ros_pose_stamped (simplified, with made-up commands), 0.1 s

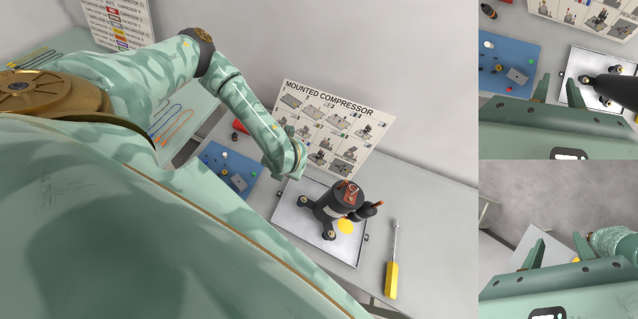R 327 -515 321, -19 -31 -93, -87 50 1, 55. L 374 148 212, 36 10 -93, 28 -96 0, 32. Base. Head 44 59. Camera 75 47 748, 37 36 -86, 69 -72 0
right_pose: {position: {x: 0.3272, y: -0.5148, z: 0.3206}, orientation: {x: 0.494, y: -0.849, z: 0.087, w: 0.163}}
right_gripper: {position: 0.0550}
left_pose: {position: {x: 0.3740, y: 0.1476, z: 0.2115}, orientation: {x: -0.972, y: -0.137, z: -0.190, w: 0.027}}
left_gripper: {position: 0.0322}
base: {forward: 0.0000, left: 0.0000, turn_left: 0.000}
head: {pan: 0.768, tilt: 1.030}

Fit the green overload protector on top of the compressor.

right_pose: {position: {x: 0.3270, y: -0.5148, z: 0.3202}, orientation: {x: 0.493, y: -0.850, z: 0.087, w: 0.164}}
left_pose: {position: {x: 0.3750, y: 0.1847, z: 0.1728}, orientation: {x: -0.963, y: -0.144, z: -0.224, w: 0.032}}
head: {pan: 0.766, tilt: 1.029}
